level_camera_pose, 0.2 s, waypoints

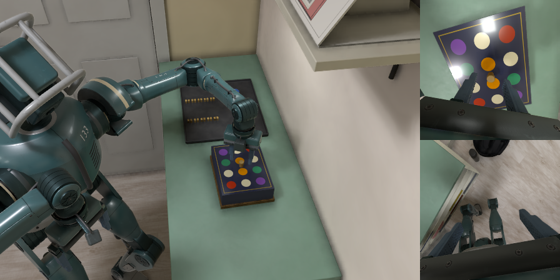R -287 772 430, 0 100 0, -54 0 -84, 110. L 90 936 832, 0 100 0, 95 0 -31, 50. Base. Camera 1865, -1 71 70, 100 1 0
R428693358500600500446500416110 L523734458500600500595500469050 B500500500

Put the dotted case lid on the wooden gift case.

L520725457500600500595500468050
